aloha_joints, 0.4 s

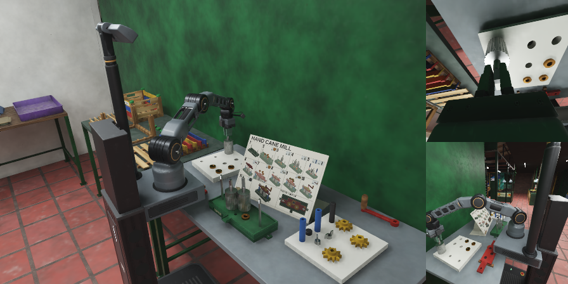R joints -31 61 52 0 68 33, 584 318 158, -1 -1 -100, -2 -100 1, 14. Torso joints 577. Base. Camera -403 -1252 918, 45 80 -40, 85 -51 -7
[-0.547, 1.060, 0.910, -0.003, 1.182, 0.572, 0.14, 0.577, 0.000, 0.000, 0.000]

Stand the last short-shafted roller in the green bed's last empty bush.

[-0.547, 1.055, 0.909, -0.003, 1.187, 0.572, 0.00, 0.577, 0.000, 0.000, 0.000]
